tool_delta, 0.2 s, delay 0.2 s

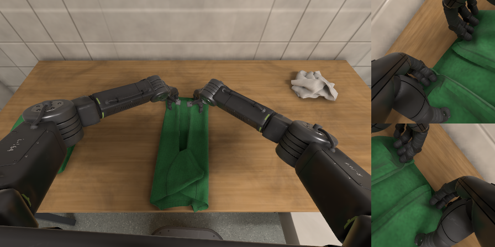R 56 595 508, 0 100 1, -22 -1 98, 48, tips 12 10 104, 18 70 105, 4 72 105, -11 69 102, -23 70 92. L -56 595 520, 0 100 1, -33 1 -95, 44, tips 13 -14 104, 17 -70 105, 3 -71 105, -11 -69 102, -23 -70 92. Base. Head 3 55. Camera 1410, 0 82 57, 100 0 0

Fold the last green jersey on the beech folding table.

R499496504500500500461t502525495i499485498m500489500r500493500l500494500 L499504504500500500463t501479495i500516498m500513498r500510500l500508500 B500500500
